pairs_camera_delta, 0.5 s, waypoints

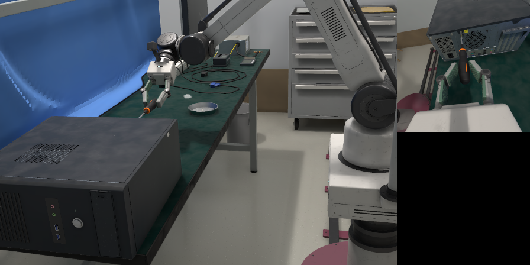R -135 -87 1363, -17 76 -62, -97 -3 23, 27. Camera 563, -6 -93 -37

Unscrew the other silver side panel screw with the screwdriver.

position x=-1 y=+1 z=-5 rotation rx=+0.2 ry=+0.0 rz=+0.0 grip=-27
